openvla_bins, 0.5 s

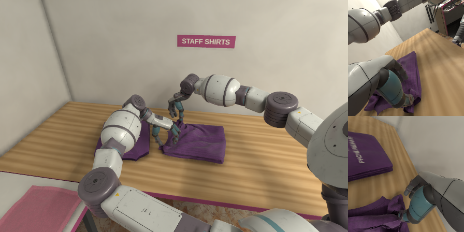R 19 2 1285, 9 89 44, -59 -31 74, 50, tips 21 23 153, 29 93 155, 6 93 155. L -34 128 1093, 16 83 53, -98 17 3, 50, tips 22 -23 153, 30 -93 154, 6 -93 154. Base. Camera 1573, -2 -84 -54

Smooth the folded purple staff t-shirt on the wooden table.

168 117 107 136 115 127 109 128 128 128 128 128 128 128 128 128 149 113 114 124 74 101 108 128 128 128 128 128 128 128 128 128 128 128 128
